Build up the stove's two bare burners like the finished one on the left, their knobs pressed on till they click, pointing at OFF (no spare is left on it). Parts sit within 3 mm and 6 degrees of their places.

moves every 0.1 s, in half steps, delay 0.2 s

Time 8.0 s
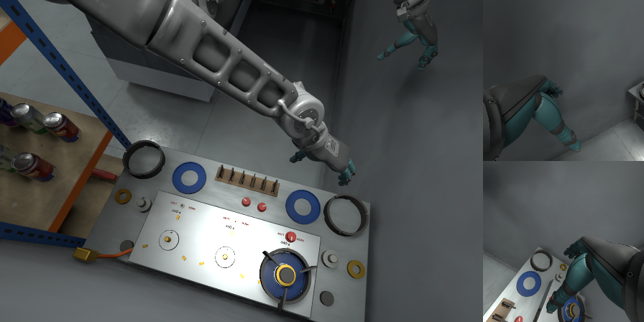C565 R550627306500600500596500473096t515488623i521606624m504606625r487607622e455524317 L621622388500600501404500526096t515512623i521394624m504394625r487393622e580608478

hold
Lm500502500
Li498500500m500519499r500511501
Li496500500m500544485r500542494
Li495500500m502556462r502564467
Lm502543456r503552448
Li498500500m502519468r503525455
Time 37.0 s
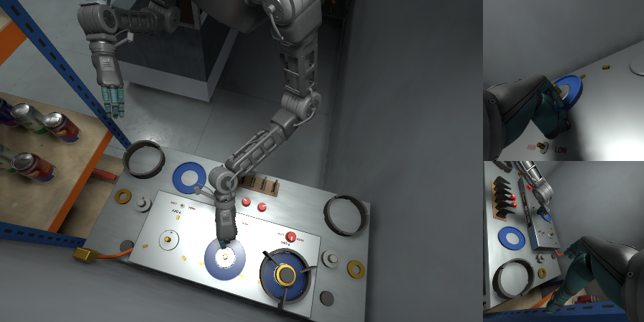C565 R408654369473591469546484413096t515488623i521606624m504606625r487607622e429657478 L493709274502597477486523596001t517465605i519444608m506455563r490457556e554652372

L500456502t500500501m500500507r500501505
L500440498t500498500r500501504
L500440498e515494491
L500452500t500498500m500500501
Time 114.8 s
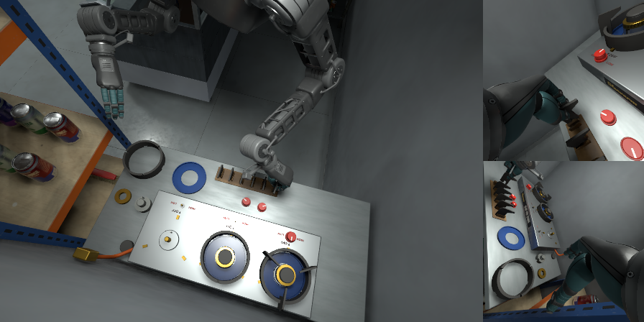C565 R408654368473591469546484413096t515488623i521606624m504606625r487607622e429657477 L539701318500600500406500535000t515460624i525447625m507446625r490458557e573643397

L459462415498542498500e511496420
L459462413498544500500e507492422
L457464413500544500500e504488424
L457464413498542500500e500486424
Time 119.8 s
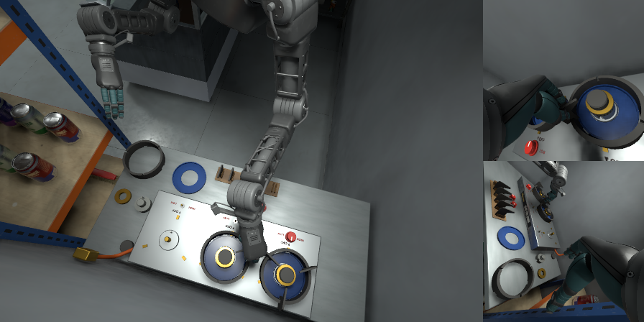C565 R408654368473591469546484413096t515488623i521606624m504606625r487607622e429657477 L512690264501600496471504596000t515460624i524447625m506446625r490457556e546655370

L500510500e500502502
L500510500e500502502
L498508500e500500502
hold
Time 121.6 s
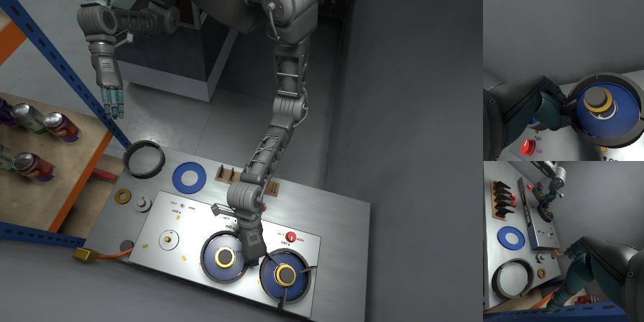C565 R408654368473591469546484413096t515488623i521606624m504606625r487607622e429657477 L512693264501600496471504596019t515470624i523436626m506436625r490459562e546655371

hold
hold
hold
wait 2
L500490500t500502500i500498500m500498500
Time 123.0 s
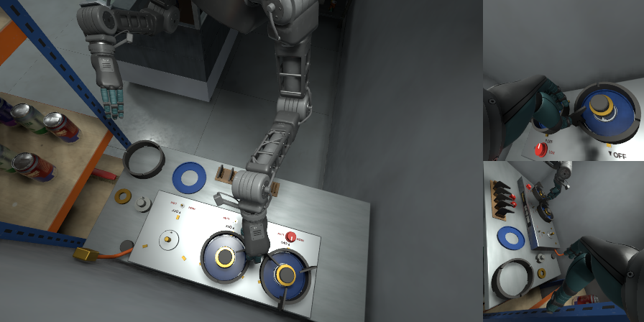C565 R408654368473591469546484413096t515488623i521606624m504606625r487607622e429657477 L513679267499600496480504598022t515472624i523435626m506434625r490459566e549654371

L521524559502560508500
L520530561504562508500e600450540
L519530559504562508500
L519528559506562508500
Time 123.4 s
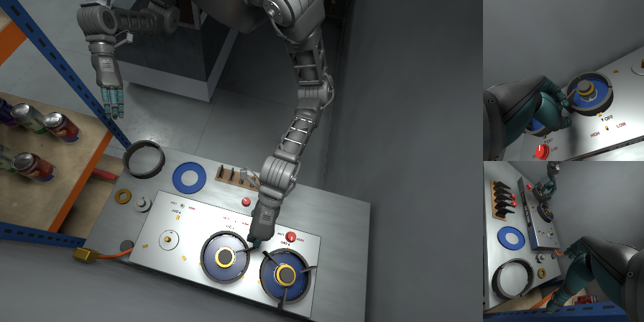C565 R408654368473591469546484413096t515488623i521606624m504606625r487607622e429657477 L516682279493600498521503598022t515472624i523435626m506434625r490459566e565649381

L519530559508562508500
L521530559508562508500
L521530559508562506500e545452487
L519532559508562504500e527466482
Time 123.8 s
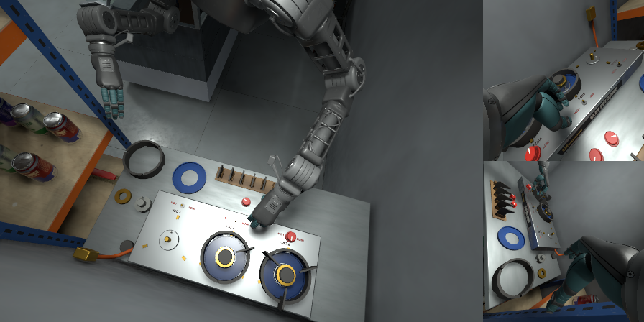C565 R408654368473591469546484413096t515488623i521606624m504606625r487607622e429657477 L520689292488599507563502578022t515472624i523435626m506434625r490459566e585635385

L517532559510564505500e517476477
L517530559510564505500
L515530559510562503500
L514530561510562501500
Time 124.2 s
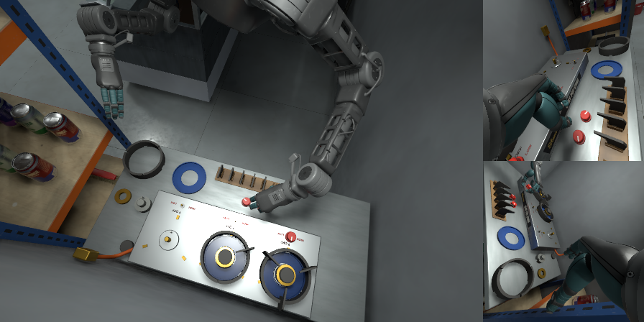C565 R408654368473591469546484413096t515488623i521606624m504606625r487607622e429657477 L525695306490598519591501540022t515472624i523435626m506434625r490459566e592627381

L515528559510562499500
L513526551508556498500
L512522543506546498500
L508516533504532498500
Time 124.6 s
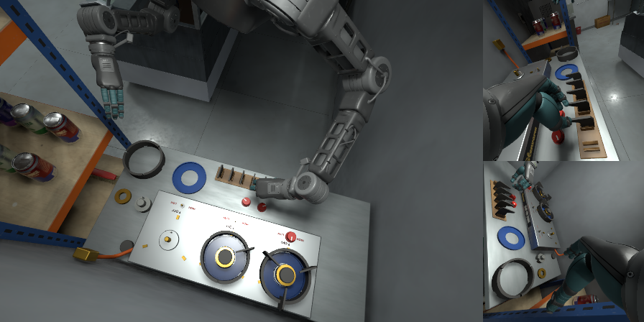C565 R408654368473591469546484413096t515488623i521606624m504606625r487607622e429657477 L528701319501596528600501495022t515472624i523435626m506434625r490459566e593624374

L505508520504520498500
L502504508
L500502502500502500500
hold
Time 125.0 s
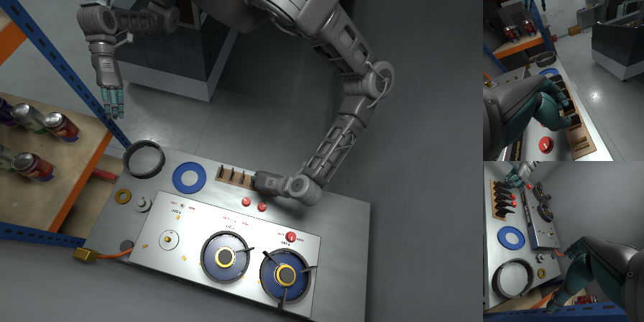C565 R408654368473591469546484413096t515488623i521606624m504606625r487607622e429657477 L530704325508595530597500474022t515472624i523435626m506434625r490459566e593623369

L500500500500500500500
Lt500494500i500506500m500505500
L500508500
L500518500i500506500m500505500
L500528500500502498500t500495500i500506500m500505500
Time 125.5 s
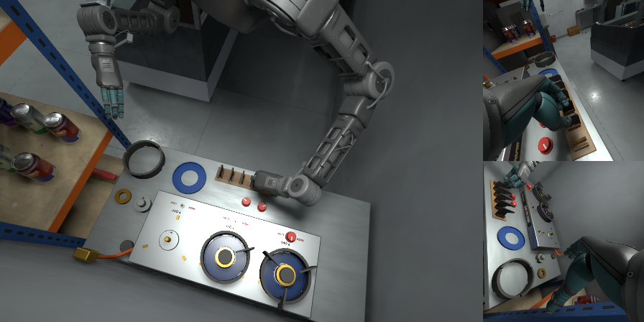C565 R408654368473591469546484413096t515488623i521606624m504606625r487607622e429657477 L530704326508595530597500474021t515471624i523435626m506435625r490459566e593623369

L502534500t500495500i500506500m500505500
L502530500t500495500i500506500m500505500
L502522502t500495500i500506500m500505500
Lt500500499i500502499m500505500
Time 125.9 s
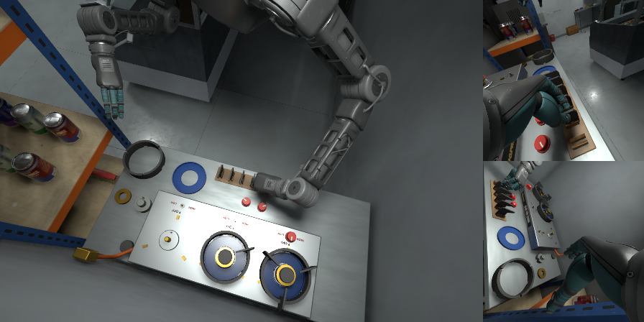C565 R408654368473591469546484413096t515488623i521606624m504606625r487607622e429657477 L530710325509595530596499473006t515464625i524443626m506442625r490459566e591626368

L500504500t501492497i499506497m500503498
Lt503476490i497513494m499509494r500500498
Lt505461480i495518491m499514491r500500497
Lt506459477i494520490m499517490
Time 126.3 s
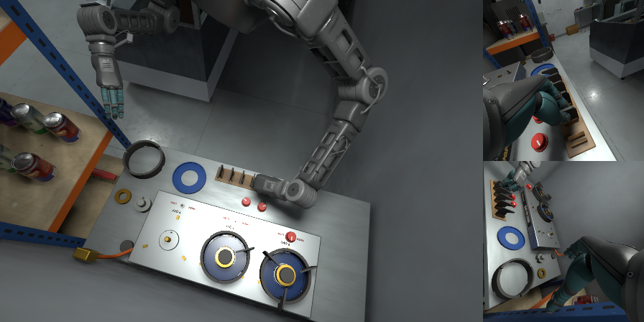C565 R408654368473591469546484413096t515488623i521606624m504606625r487607622e429657477 L530713326509595530596499473002t515464625i524447626m506446626r490459566e590627368

Lm500517490r500500497
Lt506461477i493520489r500500497
hold
Lt505462478i493521489r500500497
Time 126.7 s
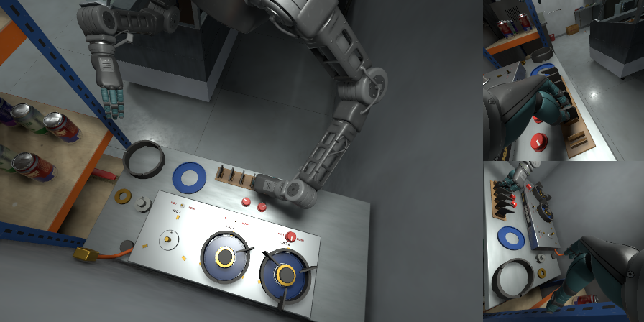C565 R408654368473591469546484413096t515488623i521606624m504606625r487607622e429657477 L530713326509595530596499473000t515461624i526448626m504446624r490459563e590627368

hold
L500498500
L500490500r500499498
L500478500
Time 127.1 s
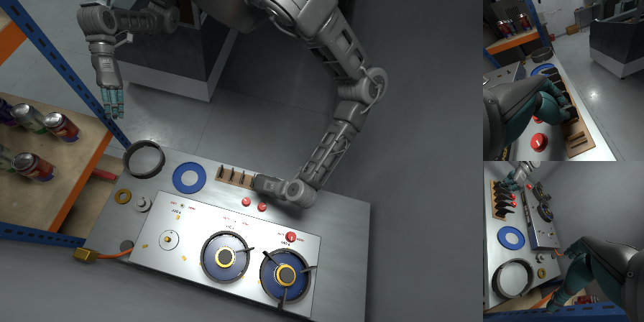C565 R408654368473591469546484413096t515488623i521606624m504606625r487607622e429657477 L530713326509595530596499473000t515460624i525447626m506446625r490459559e590627368

L500458498
L498442496i493522489r500499498
L491434487502494500500
L479436475502486500500
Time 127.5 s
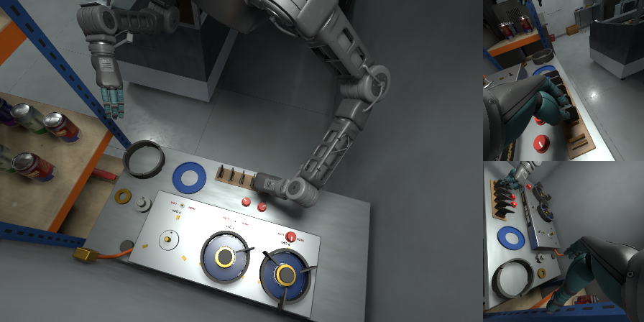C565 R407654368473591469546484413096t515488623i521606624m504606625r487607622e429657477 L530708326509595529596499473000t516460624i525447626m506446625r490458557e592625369

L463444456500476502500
L449456441500466502500e491506479
L440466428502460502500
L436472422502456504500
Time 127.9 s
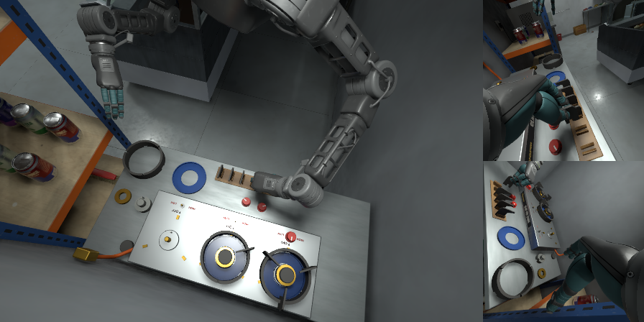C565 R408654368473591469546484413096t515488623i521606624m504606625r487607622e429657477 L526695320505595530599500483000t515460624i525447626m506446625r490458556e593622368

L435474420500454504500
L432474422498454502500
L432472422498454502500
L432472422498454504500
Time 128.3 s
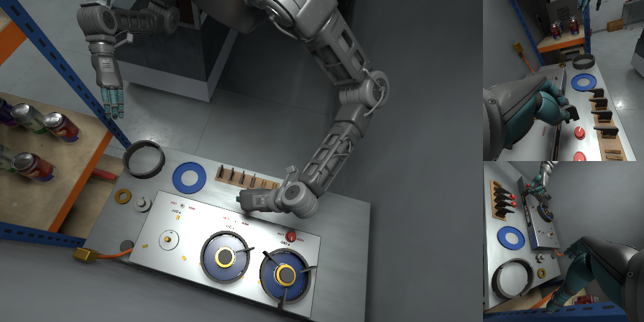C565 R408654368473591469546484413096t515488623i521606624m504606625r487607622e429657477 L512688304494595531599502515000t515460624i525447626m506446625r490458556e588626361

L432474422498454504500
L434476422498456504500
L440480430498460502500
L447490441498464502500
